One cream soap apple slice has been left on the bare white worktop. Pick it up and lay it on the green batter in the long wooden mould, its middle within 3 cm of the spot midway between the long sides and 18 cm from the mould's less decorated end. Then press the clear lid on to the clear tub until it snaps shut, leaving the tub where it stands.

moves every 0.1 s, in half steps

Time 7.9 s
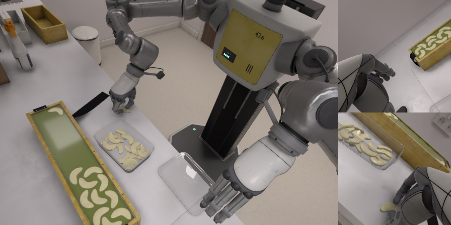C548 R481657391500600500433500426004t517537623i518566623m507548570r489546562e464607491 L547606296500600500577500563104t509510633i525388635m507387635r489387631e639605298

R500468500
R498440498
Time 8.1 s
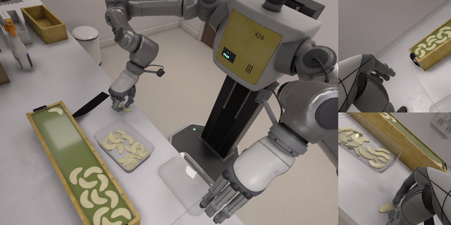C548 R480653390500600500433500426003t517537623i518566623m507548570r489546562e464605490 L547606296500600500577500563104t509510633i525388635m507387635r489387631e639605298

R495422491
R487410478498500498500
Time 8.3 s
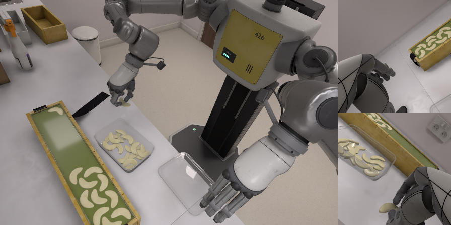C548 R479644389500600500433500426003t517537623i518566623m507548570r489546562e463600489 L547606296500600500577500563104t509510633i525388635m507387635r489387631e639605298

R479412461
R466430441496500497500
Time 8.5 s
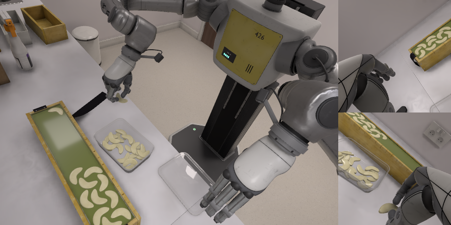C548 R477635384501600499433500426003t517538623i518566623m507548570r489546562e462596486 L547606296500600500577500563104t509510633i525388635m507387635r489387631e639605298

R458450424494500497500
R451466415494500497500
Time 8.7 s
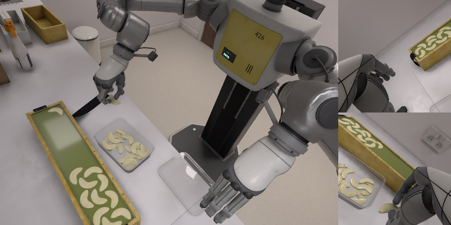C548 R472631375503600497433500426003t517538623i518566623m507548570r489546562e462593480 L547606296500600500577500563104t509510633i525388635m507387635r489387631e639605298

R448478410494500499500e505506430
R448484410492500499500e510512427
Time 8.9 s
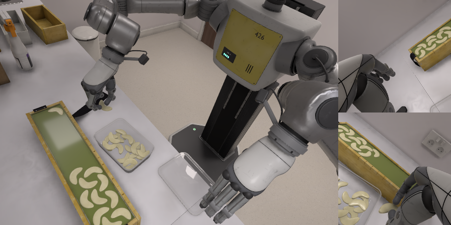C548 R466629365504600496433499426003t517538623i518566623m507548570r489546562e462593472 L547606296500600500577500563104t509510633i525388635m507387635r489387631e639605298

R448484410492502499500
R449486412492502499500
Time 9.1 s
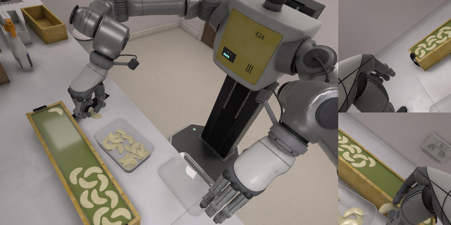C548 R461627355505600494432499426003t517538623i518566623m507548570r489546562e463594464 L547606296500600500577500563104t509510633i525388635m507387635r489387631e640605298

R451488415492500499500
R454498421492500499500
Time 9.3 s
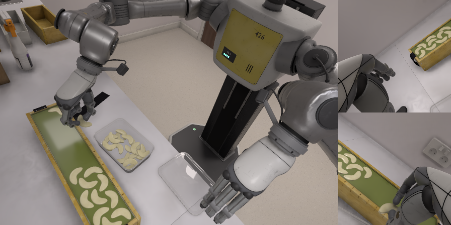C548 R455626346506599492433498426003t517538623i518566623m507548570r489546562e465593457 L547606295500600500577500563104t509510633i525388635m507387635r489387631e640605298

R459512430492500501500
R467530445
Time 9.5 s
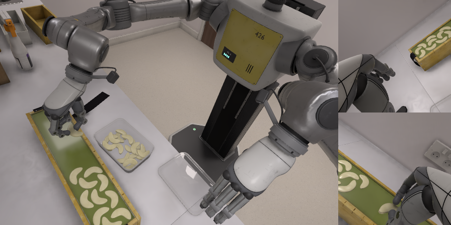C548 R451628338507599490433497426003t517538623i518566623m507548570r489546562e467593450 L547606295500600500577500563104t509510633i525388635m507387635r489387631e640605298

R475544462496502501500t500505498
R483548477496502501500
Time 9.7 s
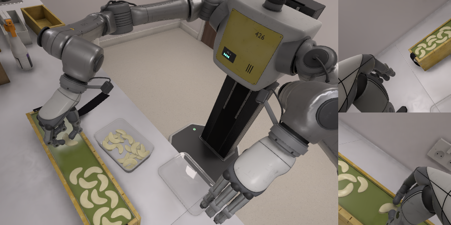C548 R449633334507599490432497426003t517538623i518566623m507548570r489546562e469595446 L547606295500600500577500563104t509510633i525388635m507387635r489387631e640605298

R490546486
R495536495
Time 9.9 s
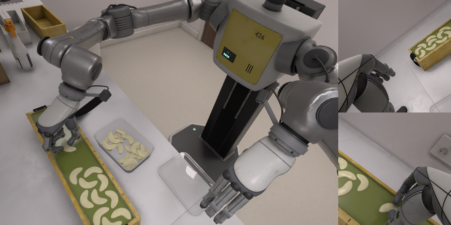C548 R448637333507599489432496426003t517538623i518566624m507548570r489546562e470597444 L547606295500600500577500563104t509510633i525388635m507387635r489387631e640605298

R498522500
R499510504498500500500
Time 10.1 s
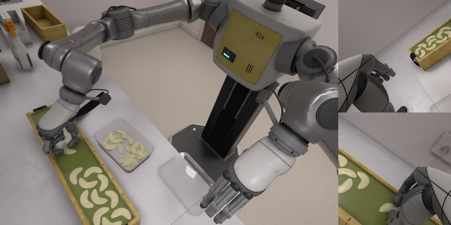C548 R448639332507599489432496426003t517538623i518566624m507548570r489546562e470598444 L547606295500600500577500563104t509510633i525388635m507387635r489387631e640605298

R501504504
hold
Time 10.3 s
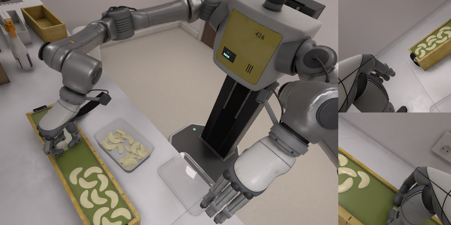C548 R448640333507599488432496426003t517538623i518566624m507548570r489546562e470599444 L547606295500600500577500563104t509510633i525388635m507387635r489387631e640605298

hold
hold
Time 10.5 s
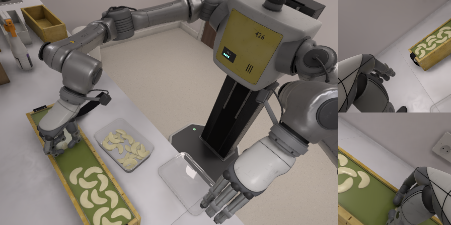C548 R448640333507599488432496426003t517538623i518566624m507548570r489546562e470599445 L547606295500600500577500563104t509510633i525388635m507387635r489387631e640605298

Rt500501499i500498499m500500502r500499502
Rt499495500i499503500m500500506r500499506
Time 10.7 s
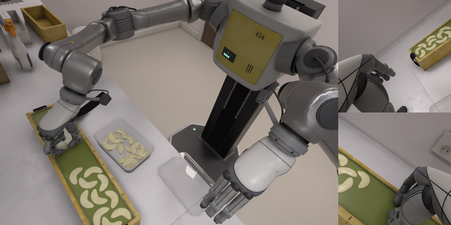C548 R448640333507599488432496426003t517537622i518566623m507548571r489545563e470599445 L547606295500600500577500563104t509510633i525388635m507387635r489387631e640605298

Rt498491500i499507500m500500507
Rm500501505r500499506
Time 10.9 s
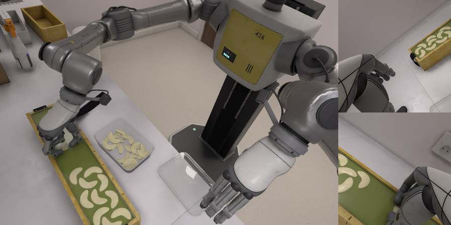C548 R448640333507599488432496426011t517532623i518571624m507548576r489545568e470599445 L547606295500600500577500563104t509510633i525388635m507387635r489387631e640605298

Rm500500502r500499504
Rm500500502
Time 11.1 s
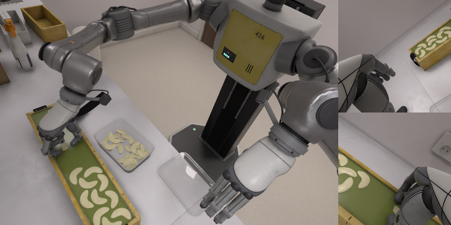C548 R448640333507599488432496426015t516529623i518573624m507548577r489544570e470599445 L547606295500600500577500563104t509510633i525388635m507387635r489387631e640605298

hold
Rm500499503
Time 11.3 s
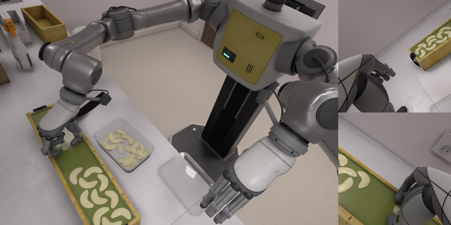C548 R448640333507599488432496426016t516528623i517573624m507548578r489544571e470599445 L547606295500600500577500563104t509510633i525388635m507387635r489387631e640605298

Rm500500502
R501494504m500500501
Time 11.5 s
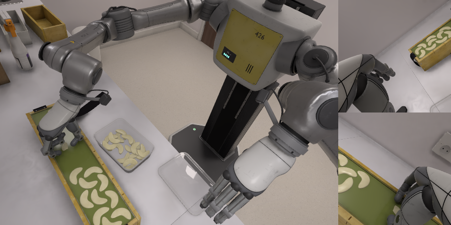C548 R448640333507599488432496426015t516528623i517573624m507547580r489544571e470599445 L547606295500600500577500563104t509510633i525388635m507387635r489387631e640605298

R501482504e503502494
R502464502
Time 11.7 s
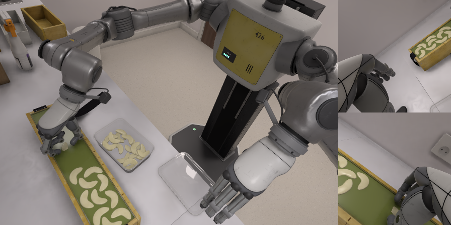C548 R448637333507599488432496427015t516528623i517573624m507547580r489544571e470599445 L547606295500600500577500563104t509510633i525388635m507387635r489387631e640605298

R504446503
R511432506
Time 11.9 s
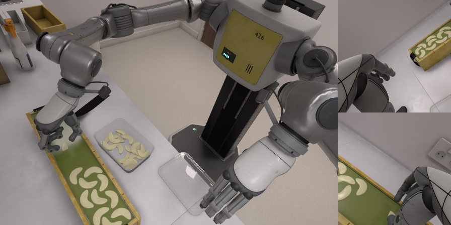C548 R448631333507599488432496427016t516528623i517573624m507547580r489544571e470596444 L547606295500600500577500563104t509510633i525388635m507387635r489387631e640605298

R527424508
R541424510
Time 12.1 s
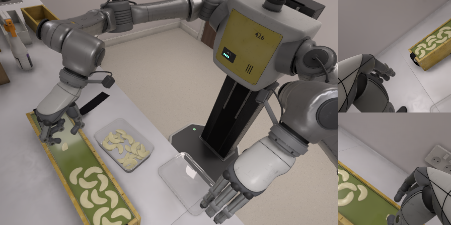C548 R452623333507599488432495427016t516528623i517573624m507547580r489544571e469592444 L547606295500600500577500563104t509510633i525388635m507387635r489387631e640605298

R547432510
R543446512
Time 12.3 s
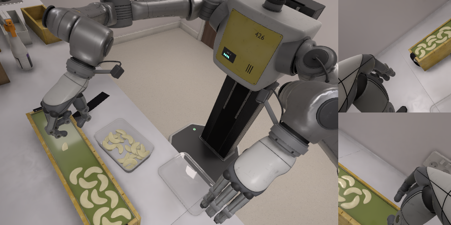C548 R457617334506599488432495427016t516528623i517573624m507547580r489544571e469588445 L547606295500600500577500563104t509510633i525388635m507387635r489387631e640605298

R533460509
R521474507
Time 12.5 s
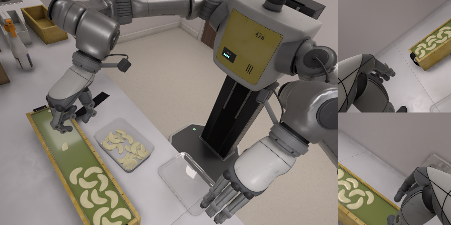C548 R460613335506599488432495427016t516528623i517573624m507547580r489544571e469586445 L547606295500600500577500563104t509510633i525388635m507387635r489387631e640605298

R511486506
R505494505
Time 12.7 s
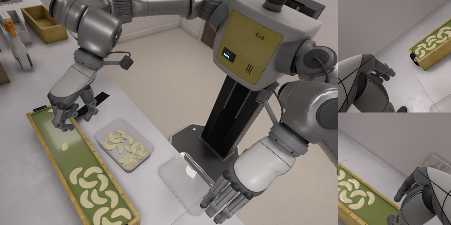C548 R461612335507599488432496427016t516528623i517573624m507547580r489544571e469585445 L547606295500600500577500563104t509510633i525388635m507387635r489387631e639605298

hold
hold
R516502504497510494500t500502500i500498500
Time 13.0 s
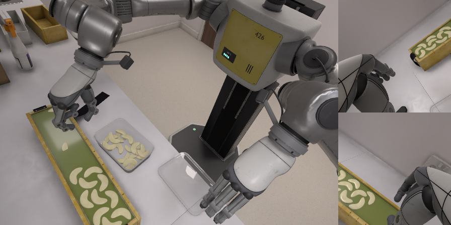C548 R461612335507599488432496426016t516528623i517573624m507547580r489544571e469585445 L547606295500600500577500563104t509510633i525388635m507387635r489387631e639605298

R531506506494522487500t500503499i500498499e503516494
R552512507489534478500t501506498i501495498m500500497r500500497e503526496
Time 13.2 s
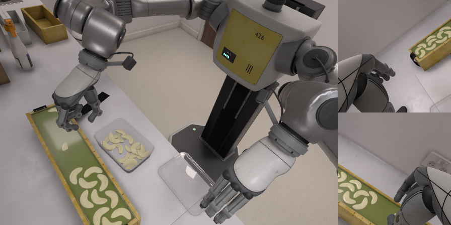C548 R464613335510598485427497432014t516530622i518572623m507547580r489544571e469586445 L547606295500600500577500563104t509510633i525388635m507387635r489387631e639605298

R567516509486544472500t500501500i500499500m500499500r501500500e505530491
R577518510486550470500t500502500i500498500m500499500
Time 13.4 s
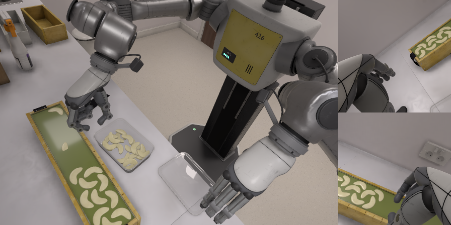C548 R471614335517596478417502444009t517533621i518570622m507547578r489544569e469589445 L547606295500600500577500563104t509510633i525388635m507387635r489387631e639605298

R581518513486552468500t500498501i500501501m500500502r500500502
R581518511484554466500
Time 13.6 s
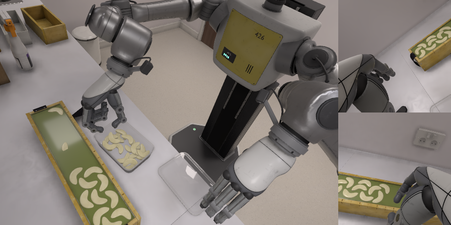C548 R480616336523592468408509461010t517532622i518570623m507547579r490544571e470592444 L547606295500600500577500563104t509510633i525388635m507387635r489387631e639605298

R581520511484554466500
R583522511484552468500e520546472
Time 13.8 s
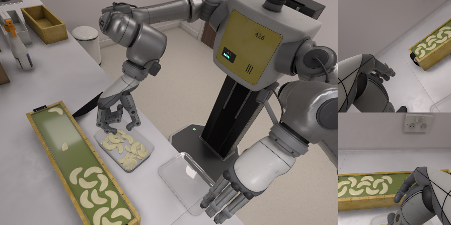C548 R489618336527586458404519479011t516531622i518571623m507547580r489544571e471596442 L547606295500600500577500563104t509510633i525388635m507387635r489387631e639605298

R585522512484552468500e527552465
R585520510484552466500e525538467
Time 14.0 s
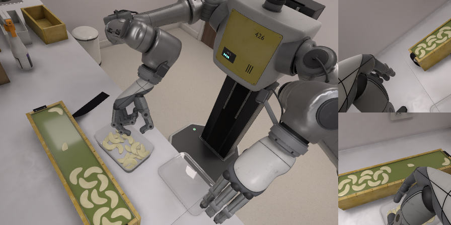C548 R498620337527580447405530496012t516531622i518571623m507547580r489544571e473601439 L547606295500600500577500563104t509510633i525388635m507387635r489387631e639605298

R585520510486552466500e518506468
R587522512486554466500e514482468
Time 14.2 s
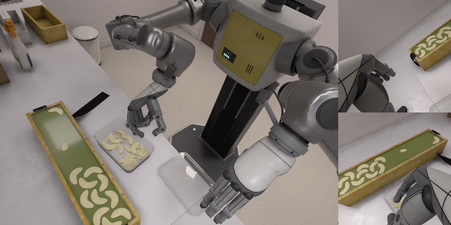C548 R507623337526573437410542512012t516531622i518571623m507547580r489544571e475603435 L547606295500600500577500563104t509510633i525388635m507387635r489387631e639605298

R587520512486554466500e517478464
R587520510484552466500e519478462
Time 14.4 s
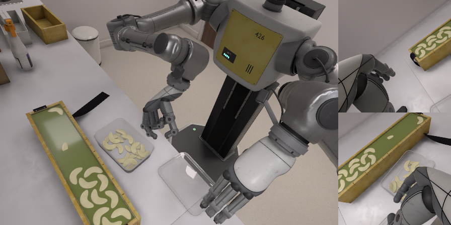C548 R516625338521567428420554527012t516531622i518571623m507547580r489544571e477600432 L547606295500600500577500563104t509510633i525388635m507387635r489387631e639605298

R585520510484552466500e526486457
R587522510484552466500e533488452
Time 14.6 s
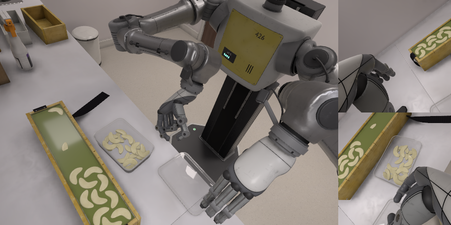C548 R524627338514559421434565537012t516531622i518571623m507547580r489544571e480598427 L547606295500600500577500563104t509510633i525388635m507387635r489387631e639605298

R589522510486552466500e537486449
R590518508486552466500e541488447
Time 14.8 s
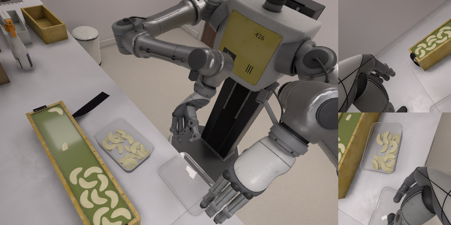C548 R533629339505553416450575544012t516531622i518571623m507547580r489544571e483597422 L547606295500600500577500563104t509510633i525388635m507387635r489387631e639605298

R590520508484552466500e547500448
R588520508484552468500e549496448
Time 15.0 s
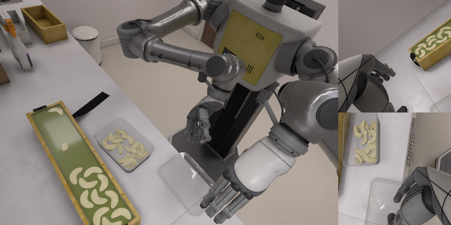C548 R543631339494549413469582548012t516531622i518571623m507547580r489544571e489597416 L547606295500600500577500563104t509510633i525388635m507387635r489387631e639605298

R586520508484552468500e551484448
R578526505482548469500e549478454
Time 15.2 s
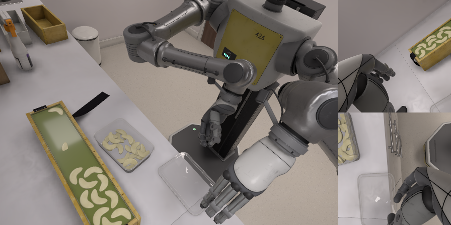C548 R551633340482544412488588547012t516531622i518571623m507547580r489544571e494595410 L547606295500600500577500563104t509510633i525388635m507387635r489387631e639605298

R567538499477544473500e543508465
R537556493470530482500e528540486
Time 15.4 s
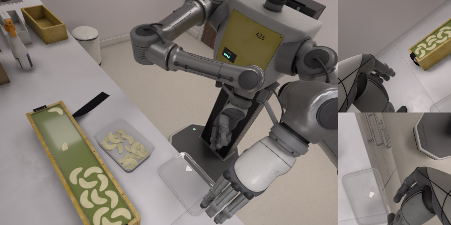C548 R558637339472539413504592540012t516531622i518571623m507547580r489544571e499595406 L547606295500600500577500563104t509510633i525388635m507387635r489387631e639605298

R508570487466518495500
R488574486467506504500
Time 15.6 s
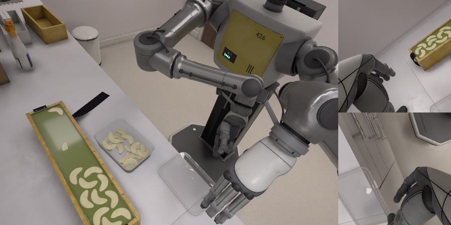C548 R559644337466529411509596528012t516531622i518571623m507547580r489544571e501600406 L547606295500600500577500563104t509510633i525388635m507387635r489387631e639605298

R480570487471500508500
R477558489477498509500
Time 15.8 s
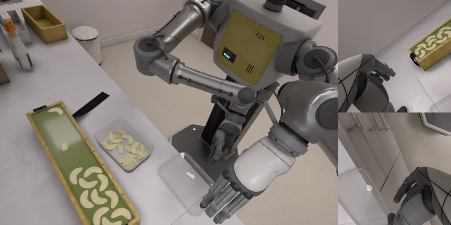C548 R557651335464518408507598517012t516531622i518571623m507547580r489544571e501605407 L547606295500600500577500563104t509510633i525388635m507387635r489387631e639605298

R483544492481498507500
R490524497
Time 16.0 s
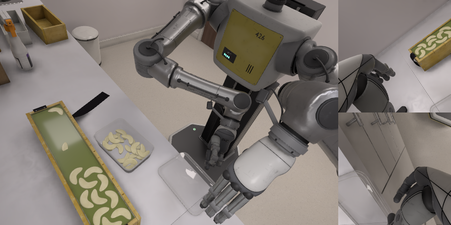C548 R556656334464510407504599510012t516531622i518571623m507547580r489544571e500609409 L547606295500600500577500563104t509510633i525388635m507387635r489387631e639605298

hold
hold
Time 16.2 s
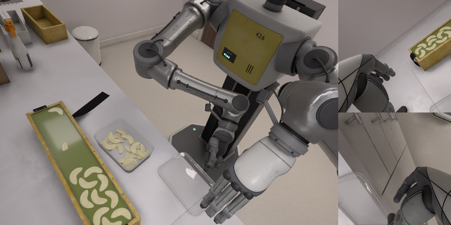C548 R555657334464509407503600508012t516531622i518571623m507547580r489544571e500609409 L547606295500600500577500563104t509510633i525388635m507387635r489387631e639605298

hold
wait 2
R498500502
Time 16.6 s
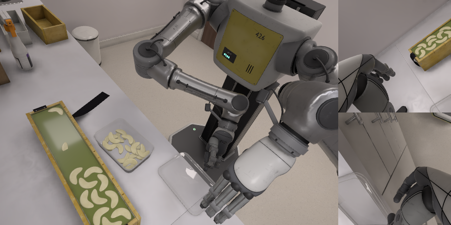C548 R555657334465509407503600509012t516531622i518571623m507547580r489544571e500609409 L547606295500600500577500563104t509510633i525388635m507387635r489387631e639605298

hold
hold
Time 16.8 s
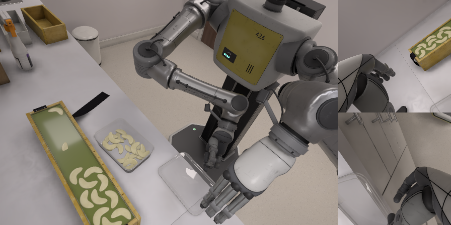C548 R555657334465509407503600509012t516531622i518571623m507547580r489544571e500609409 L547606295500600500577500563104t509510633i525388635m507387635r489387631e639605298

hold
R492498497
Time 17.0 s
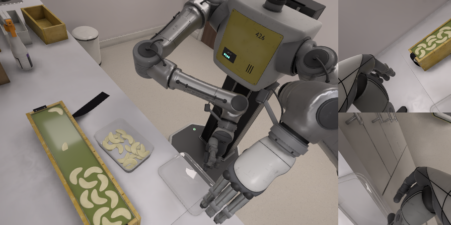C548 R555657334465509407503600509012t516531622i518571623m507547580r489544571e500609409 L547606295500600500577500563104t509510633i525388635m507387635r489387631e639605298

R483498490
R480498487
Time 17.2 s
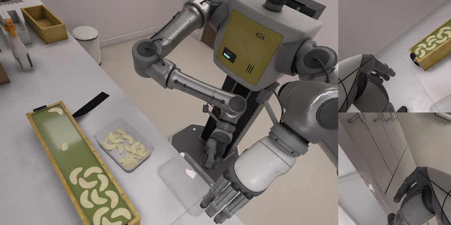C548 R553657332465509407503600509012t516531622i518571623m507547580r489544571e499609410 L547606295500600500577500563104t509510633i525388635m507387635r489387631e639605298

R480498487498500500500
R482496487
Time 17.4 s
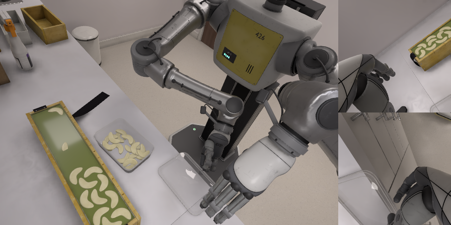C548 R550657330465509407503600508012t516531622i518571623m507547580r489544571e498609411 L547606295500600500577500563104t509510633i525388635m507387635r489387631e639605298

R485496490
hold
